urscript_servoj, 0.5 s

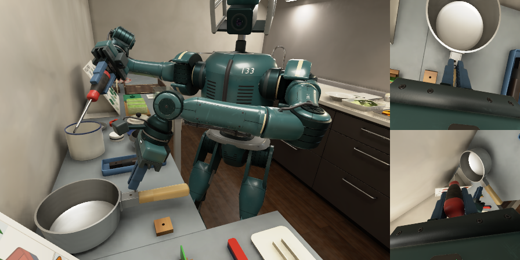R joints 99 79 -69 130 79 -64 -42, 464 -253 1150, 78 29 -55, -57 0 -82, 29. L joints 85 9 -81 78 -108 74 26, 554 -71 956, 32 -30 -90, -68 -73 0, 8. Torso joints 357. Base. Camera 859 244 1280, -82 -41 -40, -47 88 3
servoj([1.7266, 1.3769, -1.2126, 2.2631, 1.3750, -1.1134, -0.7378]) # right
rq_move(187) # right
servoj([1.4796, 0.1650, -1.4061, 1.3662, -1.8789, 1.2868, 0.4499]) # left
rq_move(237) # left
set_torso([0.357])
set_base([0.000, 0.000, 0.0000])

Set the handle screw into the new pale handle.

servoj([1.7264, 1.3780, -1.2123, 2.2638, 1.3748, -1.1117, -0.7380]) # right
rq_move(252) # right
servoj([1.4743, 0.1382, -1.4124, 1.3253, -1.8923, 1.2665, 0.4377]) # left
rq_move(255) # left
